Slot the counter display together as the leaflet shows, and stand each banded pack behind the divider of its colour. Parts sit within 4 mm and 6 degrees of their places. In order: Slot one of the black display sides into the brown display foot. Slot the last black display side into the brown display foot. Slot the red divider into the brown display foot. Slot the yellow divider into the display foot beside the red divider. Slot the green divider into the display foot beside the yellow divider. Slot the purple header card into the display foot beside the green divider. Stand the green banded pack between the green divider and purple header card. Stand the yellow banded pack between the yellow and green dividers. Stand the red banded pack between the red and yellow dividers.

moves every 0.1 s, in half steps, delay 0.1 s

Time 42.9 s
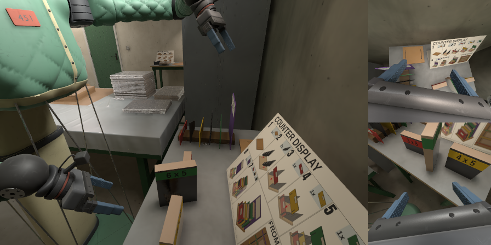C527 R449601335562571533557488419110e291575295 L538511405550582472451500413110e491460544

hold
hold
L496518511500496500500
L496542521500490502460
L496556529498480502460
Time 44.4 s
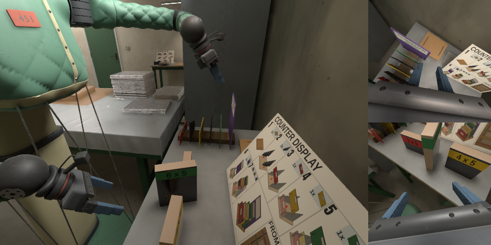C527 R449601335562571533557488419110e291575295 L536542422550586503517494402034e492475544

L493546528499462504500
L493546526499462504500
L491546526497462505500e504524489
L493546526497462505500
L493546526497462507500
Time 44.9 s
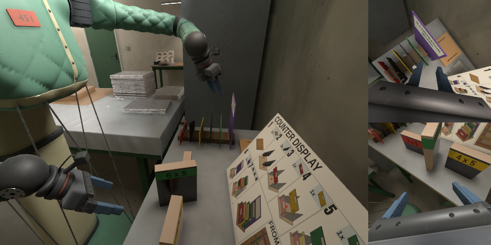C527 R449601335562571533557488419110e291575295 L535556429542589517550493414034e492483542

L491548524499462506500
L493546524499462504500
L493546524497462505500
L493546526497464507500
L491546526497462507500e499524494
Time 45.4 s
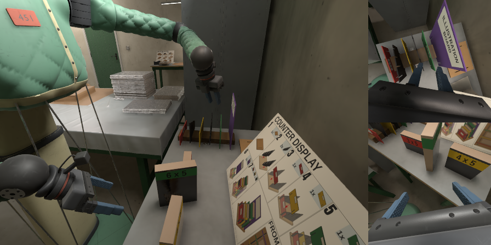C527 R449601335562571533557488419110e291574295 L533569436529592528577495437034e491491541

L492546522499462504500
L494546520499464504500
L492550522497462505500
L495554526497464505500
L493560528497468505500
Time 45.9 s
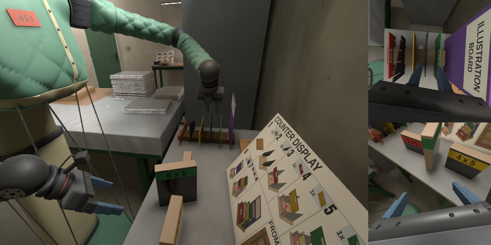C527 R449601335562571533557488419110e291575295 L532583443514593533594498467034e490499541

L497554523498480502500
L497538517500490500500e497514496
L497518507
L498502500500500500500
L498498498
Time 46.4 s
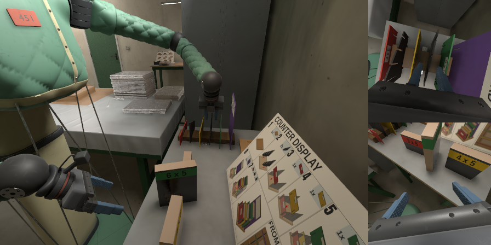C527 R449601335562571533557488419110e291575295 L532594447507594534598500480034e488504541

hold
hold
hold
L500510502
L501524504500498500500
L501532506
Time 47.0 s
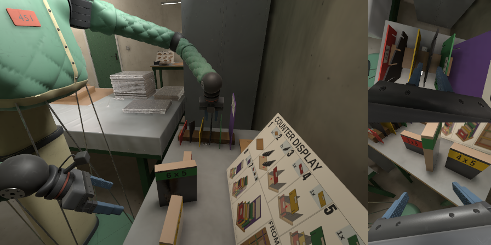C527 R449601335562571533557488419110e291575295 L532596448507594534598500480034e487504541

L500532510
L500530510
L500524508
L499512504
hold
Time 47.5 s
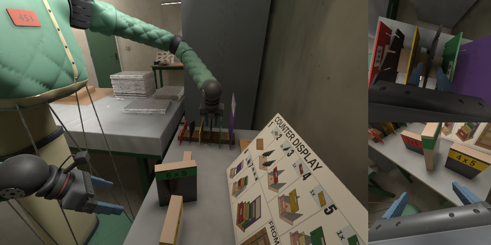C527 R449601335562571533557488419110e291575295 L533604450507594534598500481034e486508541

L498496498
L498496498500500500466
hold
hold
hold
hold
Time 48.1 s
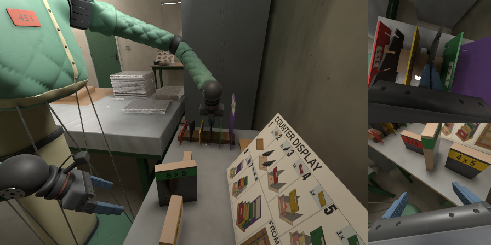C527 R449601335562571533557488419110e291575295 L533604450507594534598500481003e486508541

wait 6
L500496498
hold
hold
L498476498
L498456498e505480503
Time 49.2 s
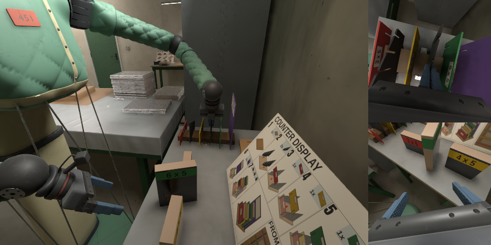C527 R449601335562571533557488419110e291575295 L533604450506594534598501481003e486508541

L498442498e506472507
L497434496500502498500e504472507
L494414491500508500500e504470507
L491398484500516500500e507462505
L488394472500524500500e512460500
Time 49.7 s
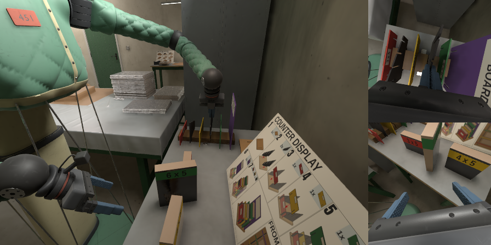C527 R449601335562571533557488419110e291574295 L532586449508594533597500476003e487499545

L490390459502532500500e520456490
L491396447502536500500e528462476
L495402436500538500500e532460469
L504410428500540500500
L515412422500540500500
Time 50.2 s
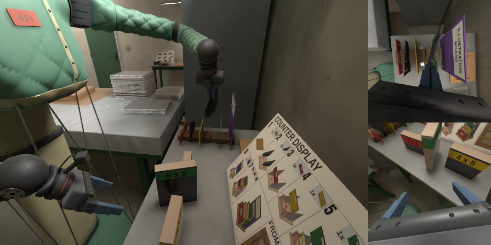C527 R449601335562571533557488419110e291575295 L531561438518594530587499451003e491490542

L531424422500538500500
L550434427500538500500
L575450436500538500500
L591474453500538500500e528478456
L601502476500538498500
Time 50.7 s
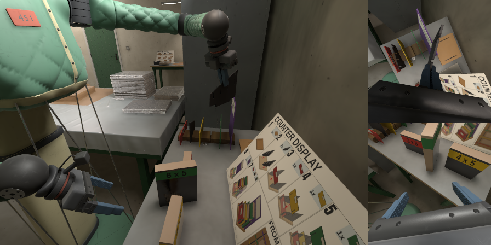C527 R449601335562571533557488419110e291575295 L545542417527594521561500421003e502480527

L603526496500538498500
L595548514500538498500
L587562525500540498500
L576576532500540498500e492524510
L568582535498538498500e491528508
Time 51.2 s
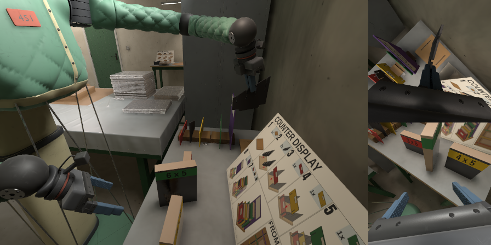C527 R449601335562571533557488419110e290574295 L569551417532594512532501405003e503483526

L559588537498538498500e489536508
L552592536500538498500e491536506
L544596536500538498500e492540502
L538602535500536500500e493542497
L529598531500526498500e496542491
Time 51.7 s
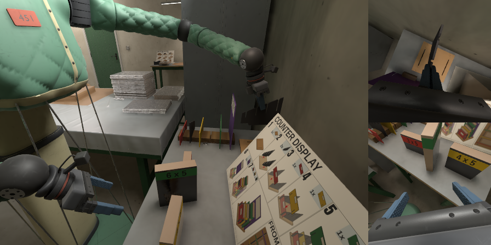C527 R449601335562571533557488419110e290574296 L585576426535594499496500400003e500490529

L519592523500518498500e499540486
L507576517500510500500
L502550508500504500500
L499524504
L496506501
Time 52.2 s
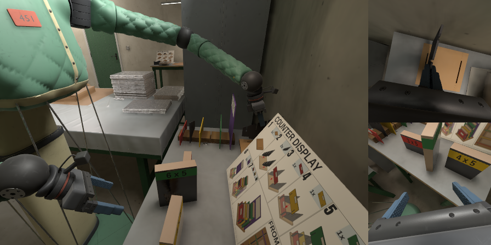C527 R449601335562571533557488419110e290575295 L591597431534594493481500402003e499499527

hold
hold
hold
hold
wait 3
L497506507
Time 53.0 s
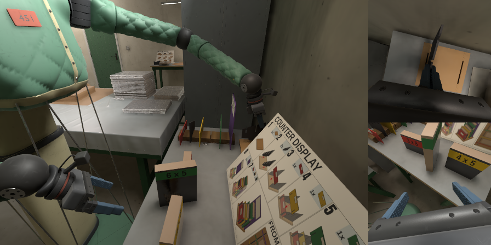C527 R449601335562571533557488419110e290575295 L591599431534594493481500402003e499500527

L498516511
L498520509
L498514502
L498510500
L496508499
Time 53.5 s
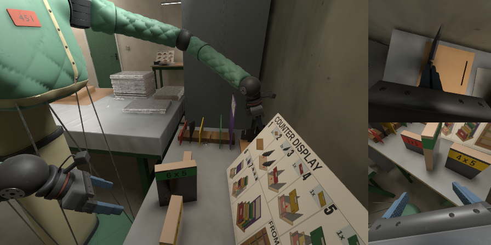C527 R449601335562571533557488419110e290574295 L591603433534594493481500402003e498502527

L496510499502500500500
hold
hold
hold
L496502503
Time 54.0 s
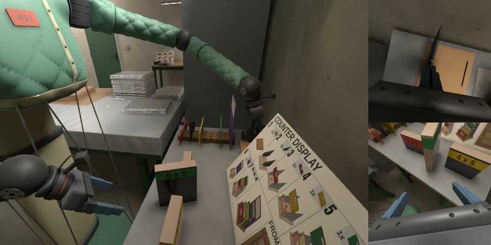C527 R449601335562571533557488419110e291575295 L591603433535594494481501402003e498502526

L496496503
L496494503
hold
L496496501
hold
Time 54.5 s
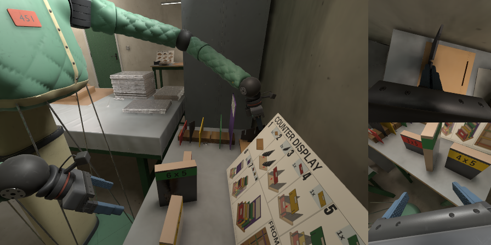C527 R449601335562571533557488419110e291575295 L591603433534594494481501402003e498502527

L498498498
L497496496
L497496495
L497496495
L497496495
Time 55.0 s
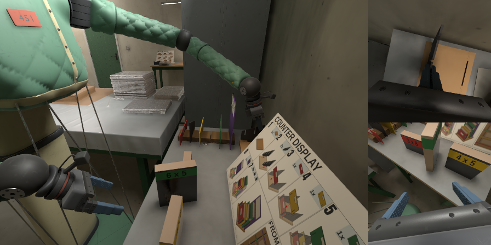C527 R449601335562571533557488419110e290575295 L591603433534594494481501402003e498502527

L497496495
L496498493
hold
L498500498
L498504502
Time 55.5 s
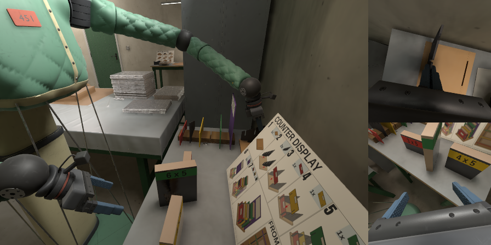C527 R449601335562571533557488419110e290575295 L590603432534594494481501402003e499502526

hold
hold
hold
L498504500
L498512500
L498516500
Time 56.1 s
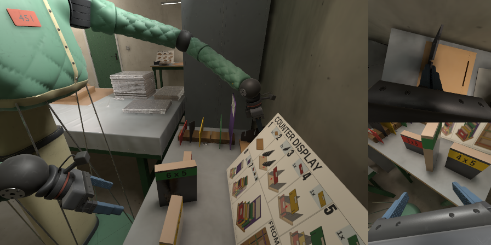C527 R449601335562571533557488419110e290575295 L590604432534594494481500402003e498503526

L498514500
hold
L498512500
L498506500
L498500500
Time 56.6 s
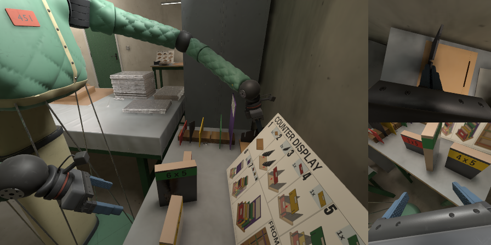C527 R449601335562571533557488419110e291575295 L590606432535594494481501402003e498504525

hold
hold
hold
L500498508
L502496518
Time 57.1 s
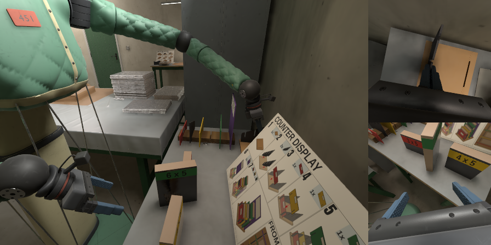C527 R449601335562571533557488419110e291575295 L591606432535594494481501402003e498504526

L503496526e500494502
L501496524
L501496526
L502496522
hold
